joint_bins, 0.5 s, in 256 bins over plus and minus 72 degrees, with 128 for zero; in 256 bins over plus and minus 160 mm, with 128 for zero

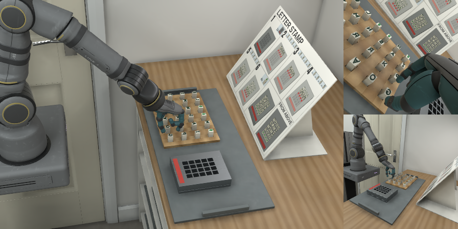R joints -10 5 -22 127 37 15 -44, 469 -50 62, 0 0 -100, 100 0 0, 18, tips 13 18 105, 13 61 106, 5 37 62. Torso joints 534. Base. Camera 232 -1017 913, 19 76 -63, 98 -22 3

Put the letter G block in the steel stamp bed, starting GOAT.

137 133 136 130 151 123 105 22 128 133 128 128 119 127 128 128 128 128 128 128 128
